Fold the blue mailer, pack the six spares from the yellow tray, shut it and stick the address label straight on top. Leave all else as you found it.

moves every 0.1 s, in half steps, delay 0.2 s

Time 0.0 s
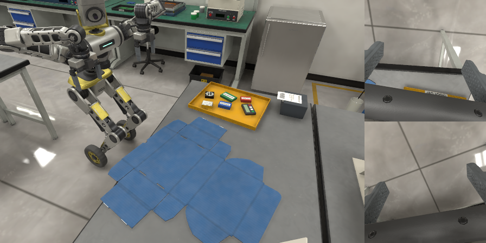C539 R398630477500600500549500587110e326581478 L454623536500600500550500587110e464580606

hold
B499500495
B495500482
R498500499 B490500465
B486501449
L497500498 B484501438
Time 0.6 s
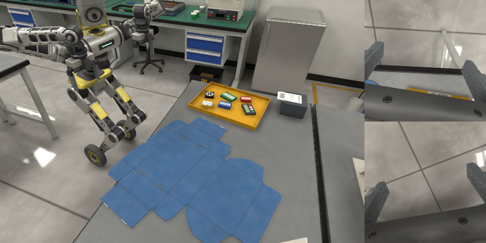C539 R393630476500600500552500585110e323581479 L452623534500600500553500585110e464580605

R497500501 B482501433
B482501434
B484501439
B487501450
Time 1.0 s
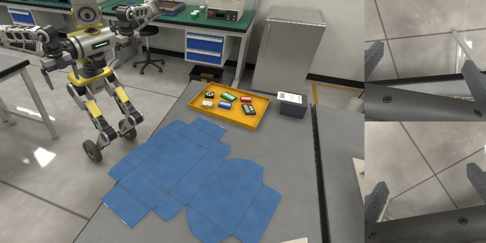C539 R366630478500600500567500574110e299581493 L434623523500600500567500574110e459580592

R503500499 B491500465
L502500501 B495500482
R503500499 B502500491
R503500499 L504500500 B510500487
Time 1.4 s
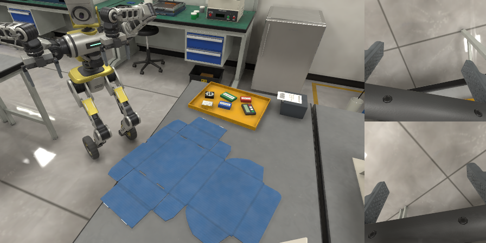C539 R346630482500600500576500565110e280581508 L420623518500600500576500564110e454580581

L503500499 B519500475
B527499462
L498500499 B534498450
B541498440
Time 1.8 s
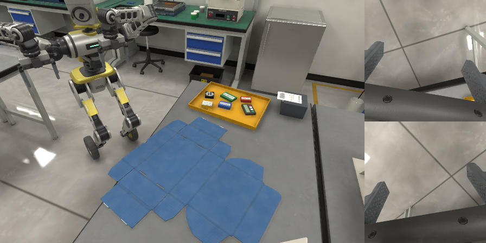C539 R344630479500600500580500560110e279581509 L420622511500600500580500560110e456580574

R498500499 B546497432
L499502497 B550497427
B552496424
B553496422
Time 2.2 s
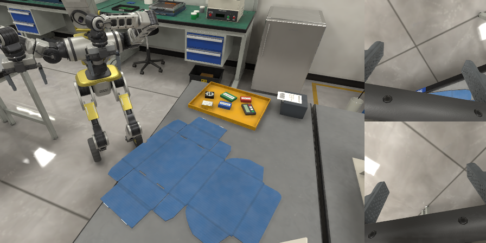C539 R333630469500600500589500545110e274581510 L413622487500600500589500545110e460580545

B553496422
B551497425
B548497430
R499500502 B543497437
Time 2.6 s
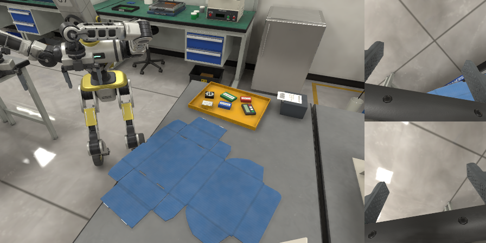C539 R316630459500600500597500523110e269581512 L398623458500600500597500523110e457580504

B537498446
B530499457
R502500501 B522499468
L502498501 B514499480
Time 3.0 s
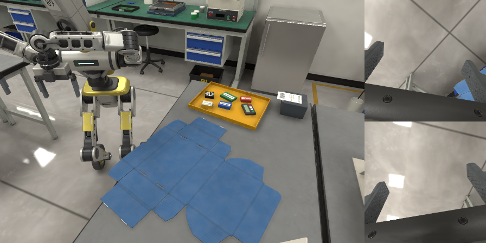C539 R303630455500600500600500507110e265581516 L384623440500600500600500507110e448580471

R500500500
R503498499 L503498502 B504501505
B508501516
B515501525
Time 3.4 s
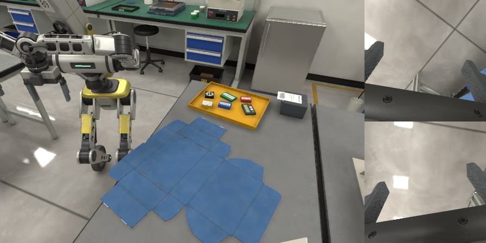C539 R298630453500600500600500501110e264581516 L378623434500600500600500500110e443580460

B521500535
R501500498 B526501544
L503502499 B531501553
B535502560
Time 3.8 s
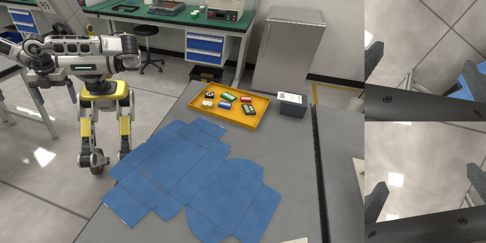C539 R306630440500600500600500509110e266581503 L387622427500600500600500509110e449580460

R501502498 B539502567
B542503572
R501500498 B544503576
B546504579
